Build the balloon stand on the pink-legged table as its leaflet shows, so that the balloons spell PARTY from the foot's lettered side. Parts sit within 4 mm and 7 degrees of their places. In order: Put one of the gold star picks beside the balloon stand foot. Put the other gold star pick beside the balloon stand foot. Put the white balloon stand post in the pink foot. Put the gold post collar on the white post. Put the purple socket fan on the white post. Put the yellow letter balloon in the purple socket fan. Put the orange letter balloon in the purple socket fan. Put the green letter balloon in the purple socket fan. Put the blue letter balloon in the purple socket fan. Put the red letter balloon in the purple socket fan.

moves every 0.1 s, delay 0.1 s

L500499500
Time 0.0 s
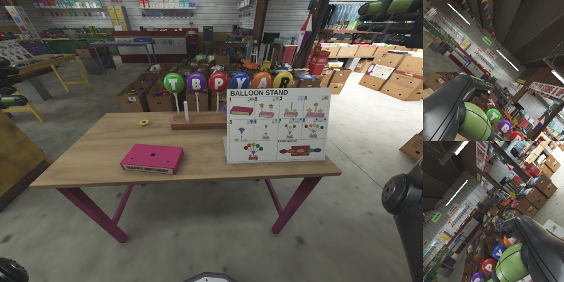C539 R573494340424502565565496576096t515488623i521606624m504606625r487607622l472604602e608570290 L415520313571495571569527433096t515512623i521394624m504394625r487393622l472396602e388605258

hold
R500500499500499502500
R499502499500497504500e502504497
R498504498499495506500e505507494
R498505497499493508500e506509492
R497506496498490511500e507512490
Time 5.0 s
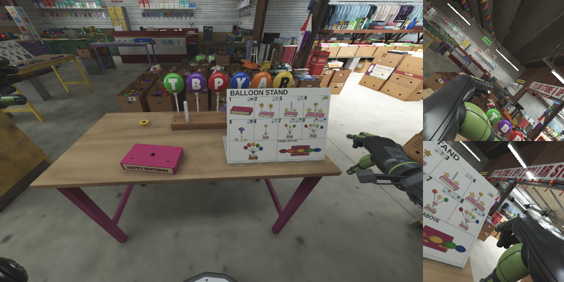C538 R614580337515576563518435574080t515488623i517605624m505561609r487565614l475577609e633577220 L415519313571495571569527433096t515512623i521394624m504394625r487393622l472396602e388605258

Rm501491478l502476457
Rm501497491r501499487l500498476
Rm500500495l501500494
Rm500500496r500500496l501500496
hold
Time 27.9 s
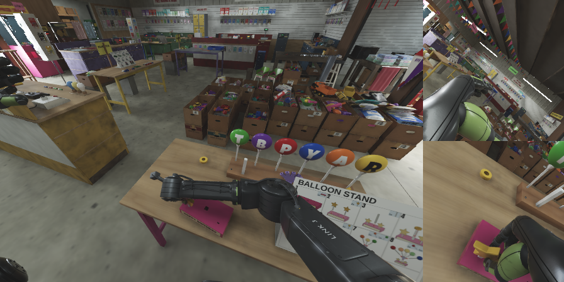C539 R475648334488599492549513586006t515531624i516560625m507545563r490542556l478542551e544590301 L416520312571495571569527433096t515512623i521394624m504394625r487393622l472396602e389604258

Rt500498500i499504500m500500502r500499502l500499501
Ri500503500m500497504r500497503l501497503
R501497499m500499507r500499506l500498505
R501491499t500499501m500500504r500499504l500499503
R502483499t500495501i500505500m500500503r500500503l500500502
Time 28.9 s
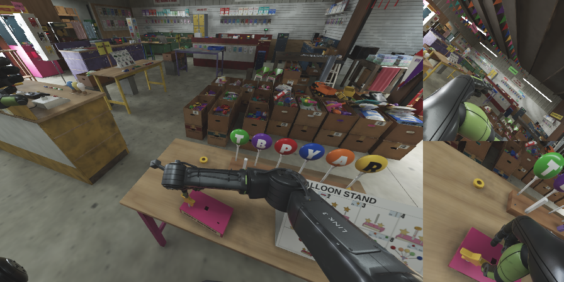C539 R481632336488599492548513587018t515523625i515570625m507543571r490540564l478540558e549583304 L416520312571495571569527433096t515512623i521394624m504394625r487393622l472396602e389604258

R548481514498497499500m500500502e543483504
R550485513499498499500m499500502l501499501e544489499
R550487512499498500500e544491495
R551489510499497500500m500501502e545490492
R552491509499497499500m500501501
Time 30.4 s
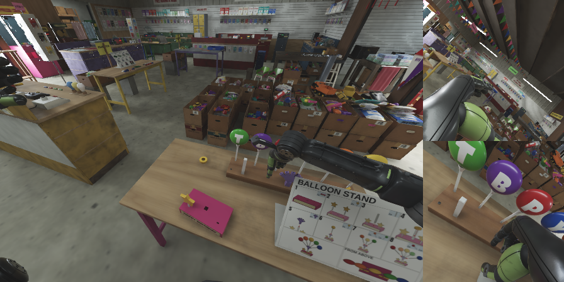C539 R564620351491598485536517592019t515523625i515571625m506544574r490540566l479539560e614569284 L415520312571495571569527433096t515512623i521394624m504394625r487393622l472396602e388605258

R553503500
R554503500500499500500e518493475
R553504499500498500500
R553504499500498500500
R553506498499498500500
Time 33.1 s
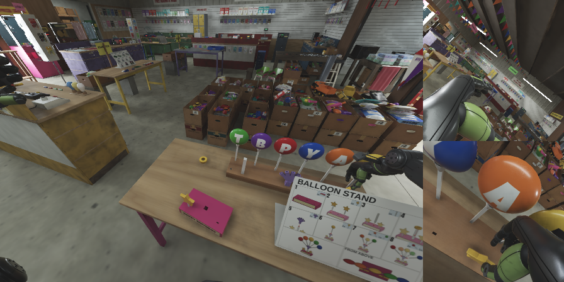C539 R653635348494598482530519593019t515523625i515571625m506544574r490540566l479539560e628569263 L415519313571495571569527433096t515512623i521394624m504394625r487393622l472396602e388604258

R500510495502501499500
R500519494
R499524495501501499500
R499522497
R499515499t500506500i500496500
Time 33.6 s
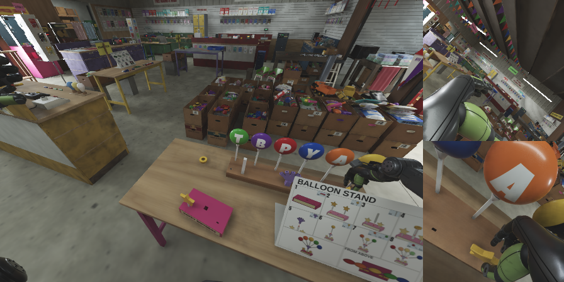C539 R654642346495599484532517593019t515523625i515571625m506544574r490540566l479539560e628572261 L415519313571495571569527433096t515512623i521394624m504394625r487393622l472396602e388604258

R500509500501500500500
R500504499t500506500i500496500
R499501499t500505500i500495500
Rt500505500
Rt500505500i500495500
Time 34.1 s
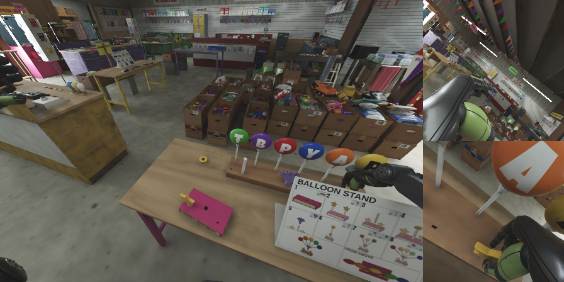C539 R654648346495599485532516593010t515530625i515567625m506544574r490540566l479539560e627574262 L415519313571495571569527433096t515512623i521394624m504394625r487393622l472396602e388604258

Rt500503500i500495500
Rt500500499i500495500
Ri501495500
Ri501495500
Rt500503499i500498499
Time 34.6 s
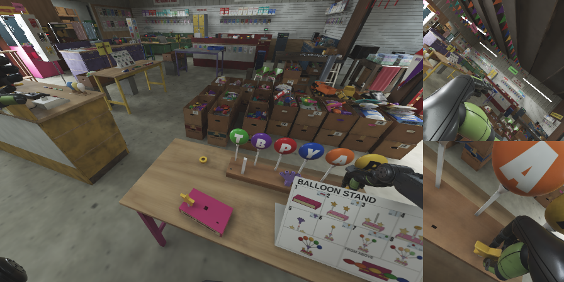C539 R654648346495599485532516593005t515532624i516560626m506544574r490540566l479539560e627574262 L415519313571495571569527433096t515512623i521394624m504394625r487393622l472396602e388604258

Rt500509498i500495498m500500498r500501498l500500498
Rt501510498m500500497r500500497
Ri501494498l501500497
Ri501493498m500500497r500500497
Rm500500497r500500497l501501497
Rm500500497
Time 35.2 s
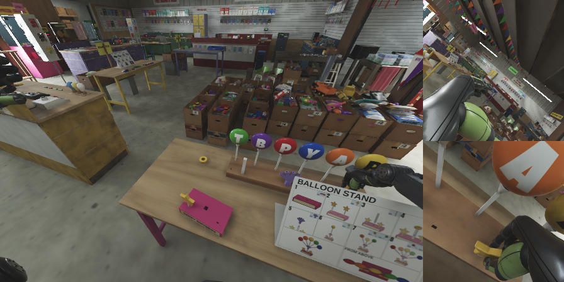C539 R654648346495599485532516593003t515533624i516559625m506544571r490540563l479539557e627574262 L415519313571495571569527433096t515512623i521394624m504394625r487393622l472396602e388604258

Rt501508498m500500497r500500497l500500498
R500497499i501492497m500500497l500500498
R500492499t501509498m500500497r500501497l500500498
R499484499m500500497l500501498
R499473499i501492497m500500497l500501498
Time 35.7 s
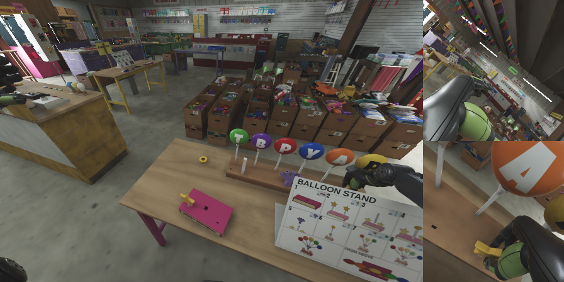C539 R654646346495599485532516593003t515534624i516559625m506544566r491541558l479540553e628573261 L415519313571495571569527433096t515512623i521394624m504394625r487393622l472396602e388604258

R497465499t501509497i502491497m500500497r499501499
R483463504r499501499l500501499e505482496
R469464509499501500500l500501499e502484498
R459468510499502500500i501490497m500501499r500501499
R454473510t501510497i501489496r500501499
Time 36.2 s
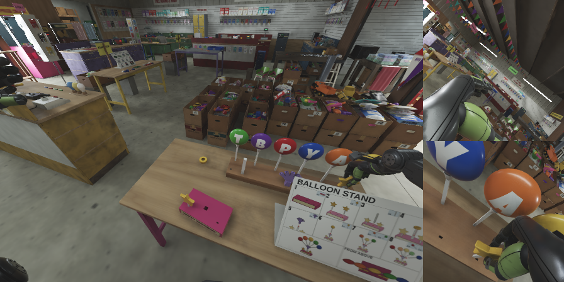C539 R647631348495599485532516593002t515534624i517559625m506544563r490542557l478541552e630567259 L415520313571495571569527433096t515512623i521394624m504394625r487393622l472396602e388605258

R452477508500502500500
R450479506
R450482504r500501500
R449484503499501501500
R447486502499502501500e494495515
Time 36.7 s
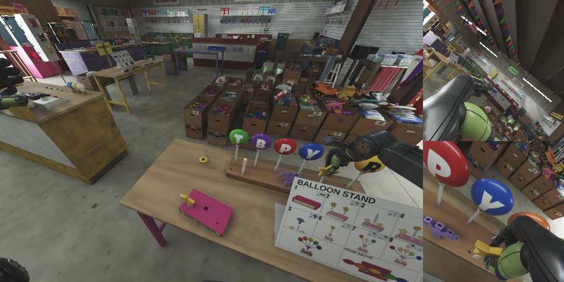C539 R621619352495599485535516592003t515534624i516559625m506545562r490543556l478542551e629565261 L415520313571495571569527433096t515512623i521394624m504394625r487393622l472396602e388605258

R448488500
R447491497500501500500
R447493495500502500500
R448495493
R448497491499501501500
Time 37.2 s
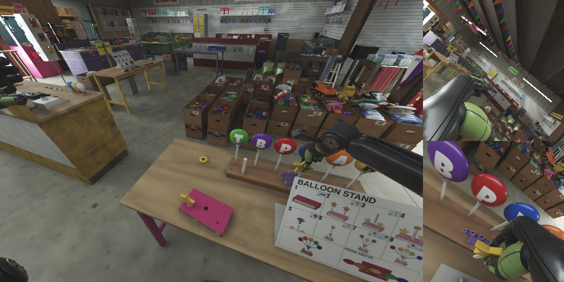C539 R592613351494599484538517591003t515534624i516559625m506545562r490543556l478542551e625564270 L415520312571495571569527433096t515512623i521394624m504394625r487393622l472396602e388604258

R448499489499501501500e485502522
R448501488e483502523
R449503486500501500500e481502524
R449505484500502500500
R451506483
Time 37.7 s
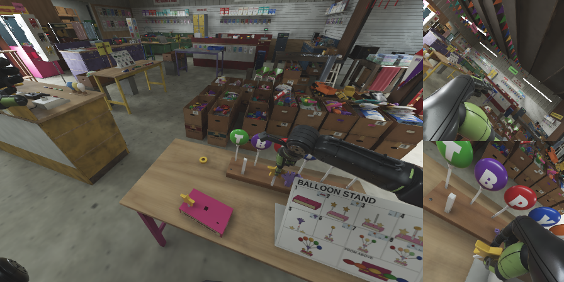C539 R561614344493598484540517590003t515534624i516559625m506545562r490543556l478542551e615566284 L415520312571495571569527433096t515512623i521394624m504394625r487393622l472396602e388604258

R451508481499501501500
R453511480499502501500
R454512478
R454514476500501500500e469512520
R456515476500501500500e467513518
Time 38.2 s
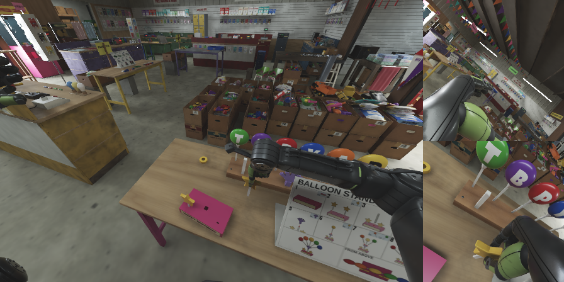C539 R537619335492598483543518589003t515534624i516559625m506545562r490543556l478542551e603571294 L415519312571495571569527433096t515512623i521394624m504394625r487393622l472396602e388604258

R457517475500501501500e464515516
R460519473499502501500e464510515
R466518475e468504513
R473516479500501500500e472499511
R482513485e480496508
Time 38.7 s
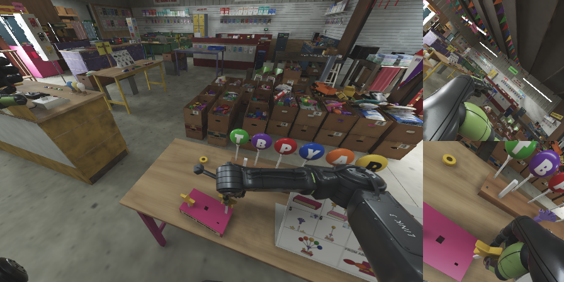C539 R515629321491598483545519587003t515534624i516559625m506545562r490543556l478542551e584576302 L415520312571495571569527433096t515512623i521394624m504394625r487393622l472396602e389604258

R489509490e487498505
R496504495500501501500
R500501497
hold
hold
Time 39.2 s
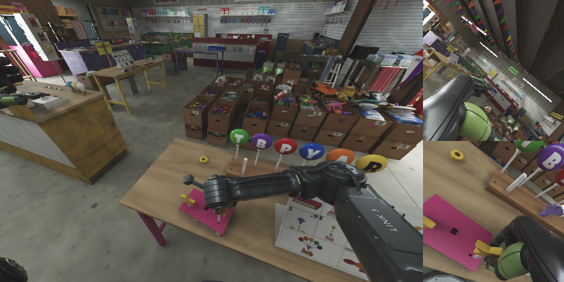C539 R509634317491598483546519587003t515534624i516559625m506545562r490543556l478542551e578576304 L416520312571495571569527433096t515512623i521394624m504394625r487393622l472396602e389604258

hold
hold
R502500499
hold
hold
hold
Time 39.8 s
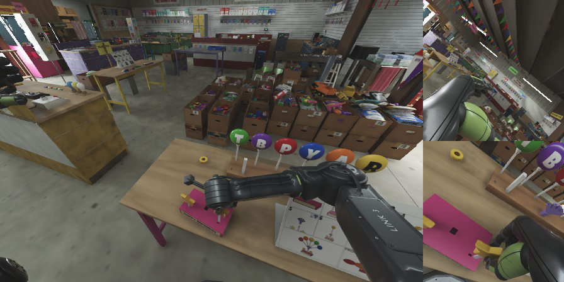C539 R509634317490598483546519587003t515534624i516559625m506545562r490543556l478542551e579576304 L416520312571495571569527433096t515512623i521394624m504394625r487393622l472396602e389604258

R500502499502501499500
R498505498504502498500
R497507497504502498500
R497508497504502498500
R498506498504501499500
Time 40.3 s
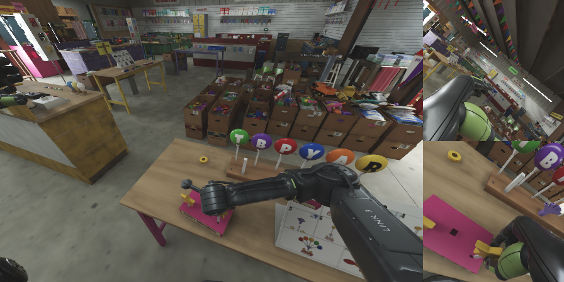C539 R508637317493599488549514586003t515534624i516559625m506545562r490543556l478542551e576578304 L416520312571495571569527433096t515512623i521394624m504394625r487393622l472396602e389604258

R499503498503501500500
R500501498
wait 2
R501499499
R501501499
R501503499
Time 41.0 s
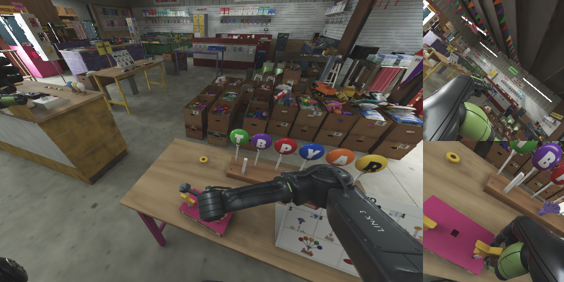C539 R507638316493599492550511586003t515534624i516559625m506545562r490543556l478542551e574579304 L416520312571495571569527433096t515512623i521394624m504394625r487393622l472396602e389604258

R502504499
R503504499
R503504499
R502504499
R501503499
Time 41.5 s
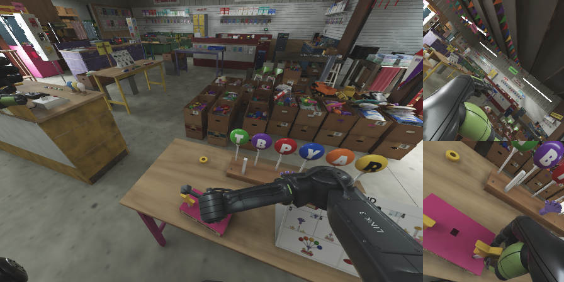C539 R508641316493599492550511586003t515534624i516559625m506545562r490543556l478542551e574581304 L416520312571495571569527433096t515512623i521394624m504394625r487393622l472396602e389604258

R500502499
R500501499
R500502499
R501504499
R501505499
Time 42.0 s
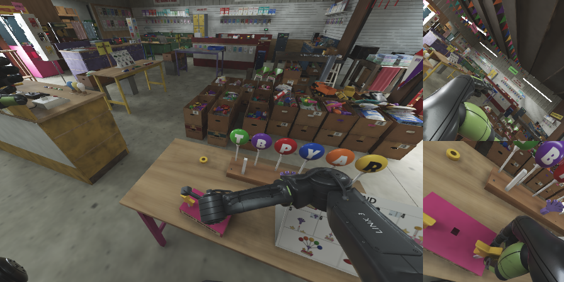C539 R508643317493599492550511586003t515534624i516559625m506545562r490543556l478542551e574582303 L416520312571495571569527433096t515512623i521394624m504394625r487393622l472396602e389604258

R501505499
R500504499
R500504499
R501505499
R501505499500500499500e497499501
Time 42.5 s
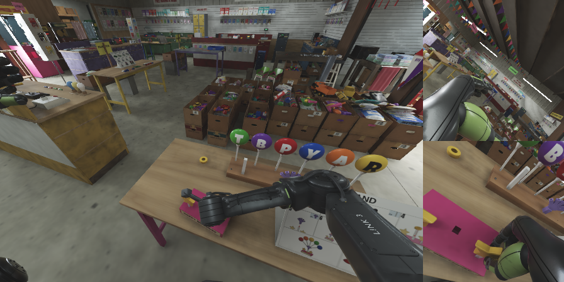C539 R508646317493599492550511586003t515534624i516559625m506545562r490543556l478542551e574583303 L416520312571495571569527433096t515512623i521394624m504394625r487393622l472396602e389604258

R501505499
R501504499
R501505499
R501505499
hold
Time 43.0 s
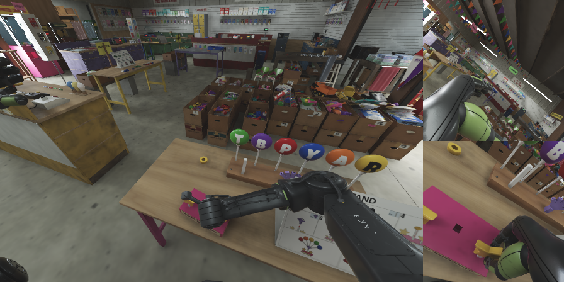C539 R508649317494599492550510586003t515534624i516558625m506545562r490543556l478542551e573584303 L416520312571495571569527433096t515512623i521394624m504394625r487393622l472396602e389605258

R501498499
hold
hold
hold
hold
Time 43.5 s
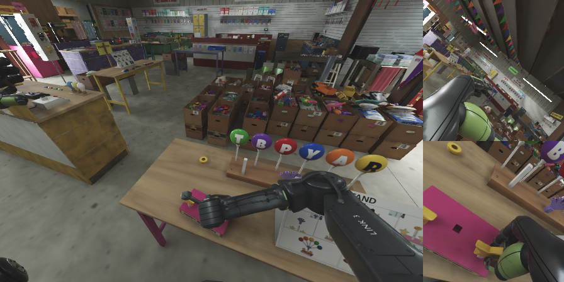C539 R508649317494599492550510586003t515534624i516558625m506545562r490543556l478542551e573584303 L416520313571495571569527433096t515512623i521394624m504394625r487393622l472396602e389605258

hold
Rt501505499i501495499
Rt500501500i500499500
Rt500498500i500502500
Rt500496500i499504500
Rt500495500i499505500
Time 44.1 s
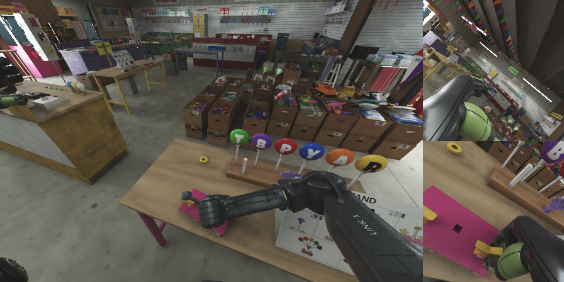C539 R508649317494599491550510586006t515532625i516559625m506545562r490543556l478542551e573584303 L416520312571495571569527433096t515512623i521394624m504394625r487393622l472396602e389605258

hold
R501499499i500503500m500498504r500498503l500500503
Ri500502500m500497505r500499503l500499503
Ri500502500m500499505r500498507l501498506
Rm500500503r500500504
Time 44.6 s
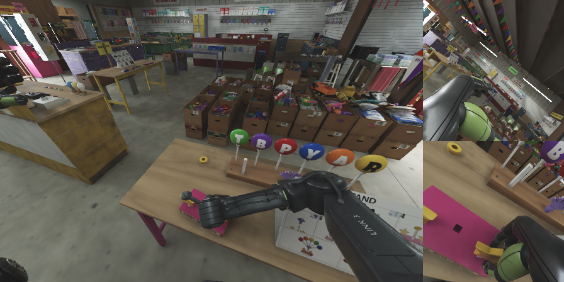C539 R508649317494599491550510586011t515527625i515565625m506543566r490542559l478541554e573584303 L416520312571495571569527433096t515512623i521394624m504394625r487393622l472396602e389605258

R501495499m500500503r500500504l500500503
R501489499m500502504r500500502l500500502
R501479499t500495500i500505500m500501504r500500502l500500502
R501469498m500501504l501499502
R507463504502499502500r500499501e509472506
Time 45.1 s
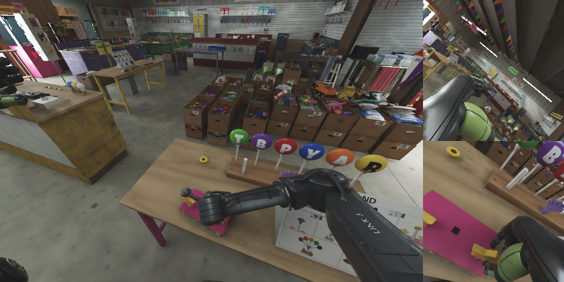C539 R508641316494599492550510586018t515524625i515570625m507544572r490541564l479539559e574581304 L416520312571495571569527433096t515512623i521394624m504394625r487393622l472396602e389604258

R517461514506499504500r500499501e522462504
R526466524509499507500m500499501r500499501e536467496
R532476532511498508500
R534485537511498509500
R534490539511498509500
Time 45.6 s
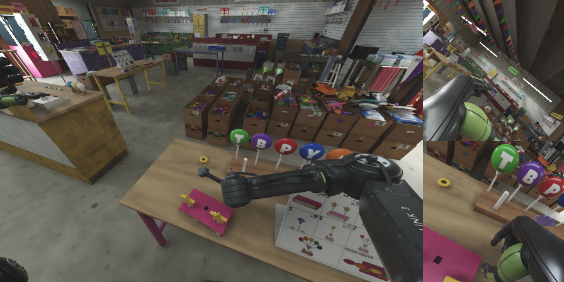C539 R519626329483598505547503588020t515522625i515571625m507543574r490540566l479539560e589568302 L416520312571495571569527433096t515512623i521394624m504394625r487393622l472396602e389604258

R533493541512498508500
R533497542512498508500
R533500542511498508500
R533502542510499507500
R532504543510499507500
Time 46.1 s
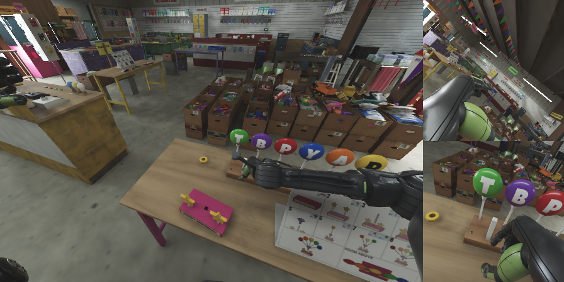C539 R536623353468592524544492590020t515522625i515571625m507543574r490540566l479539560e608568290 L415520312571495571569527433096t515512623i521394624m504394625r487393622l472396602e388605258

R531506544511499508500e510508488
R528507541510499507500e506507492
R524508535509499506500e501510496
R518508527507499505500
R511508518505499504500
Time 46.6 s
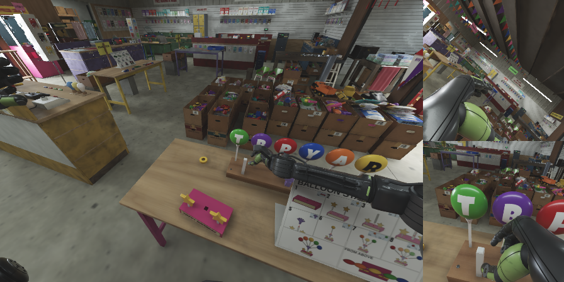C539 R551627377456581538543482588020t515522625i515571625m507543574r490540566l479539560e613573284 L415520312571495571569527433096t515512623i521394624m504394625r487393622l472396602e388605257

R505505511504500503500
hold
hold
hold
hold
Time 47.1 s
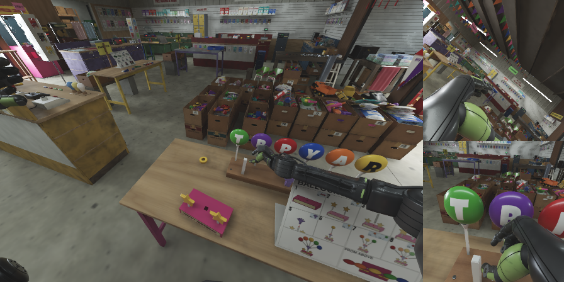C539 R552628380454579541543480588020t515522625i515571625m507543574r490540566l479539560e613575284 L415520312571495571569527433096t515512623i521394624m504394625r487393622l472396602e388605258

hold
R500499499
hold
R500499499
R500499499
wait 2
Re500509497
R500499499e499519493
Re498524491
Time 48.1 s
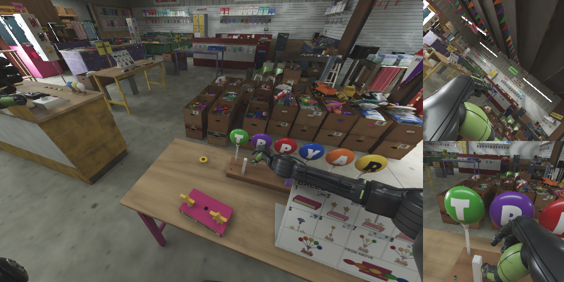C539 R551628380454579541543480588020t515522625i515571625m507543574r490540566l479539560e612576283 L415520312571495571569527433096t515512623i521394624m504394625r487393622l472396602e388604258

Re497524491
Re495525491
R500498499e494525491
Re492526490
Re490526491
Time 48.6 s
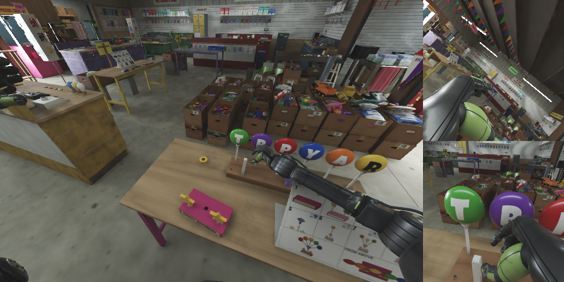C539 R551628380454579540543480588020t515522625i515571625m507543574r490540566l479539560e610592277 L415520312571495571569527433096t515512623i521394624m504394625r487393622l472396602e388604258

Re488525491
R500499500e486526491
Re483526492
Re482525492
Re480525492
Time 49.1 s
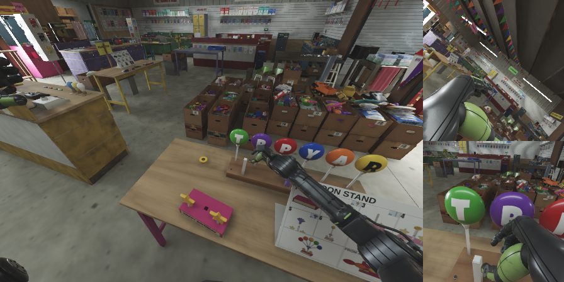C539 R551628380454579540543480588020t515522625i515571625m507543574r490540566l479539560e604603273 L415520312571495571569527433096t515512623i521394624m504394625r487393622l472396602e388605258

Re477525492
Re474523493
Re476518494
R501499499
hold
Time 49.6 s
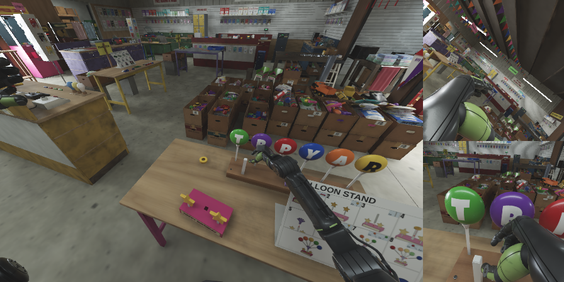C539 R551628380454579540543480588020t515522625i515571625m507543574r490540566l479539560e592616270 L415520312571495571569527433096t515512623i521394624m504394625r487393622l472396602e389605258

hold
hold
R498503500
R494508501501500500500
R489515502
R487519504501500500500
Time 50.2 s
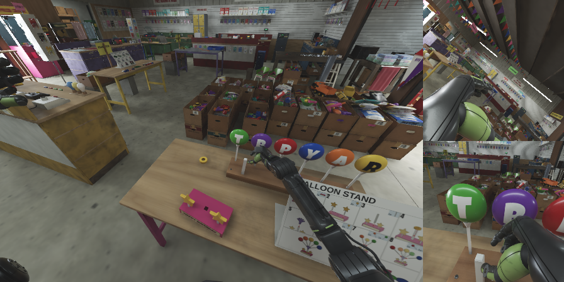C539 R549632381454579541543479588020t515522625i515571625m507543574r490540566l479539560e588618269 L415520312571495571569527433096t515512623i521394624m504394625r487393622l472396602e389605258

R488517503
R492512502t500506500i500496500
R496507501
R498503500i500496500
Rt500505500i500495500
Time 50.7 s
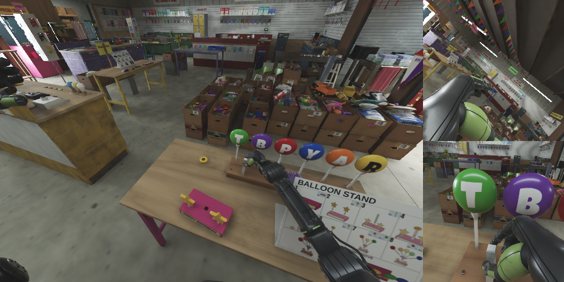C539 R545639382454579541543479588013t515527625i515568625m507543574r490540566l479539560e584619270 L415520312571495571569527433096t515512623i521394624m504394625r487393622l472396602e389605258

Rt500505500
R501499499i500495500
Rt500505500i500495500
Rt500505500i500495500
Rt500501500i500498500
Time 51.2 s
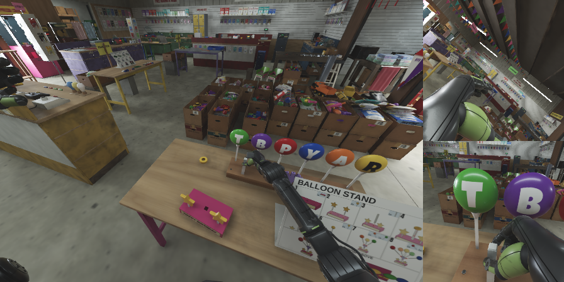C539 R544639383454579542543479588005t515533625i515562626m507543574r490540566l479539560e584620270 L415520312571495571569527433096t515512623i521394624m504394625r487393622l472396602e389605258

Rt500504498i501495498
Rt500508497i501491497m500500497r500500497l500500498
Rt501512496i502489496
Rm500500497l501500497
Rm500500497r500500497l501501497
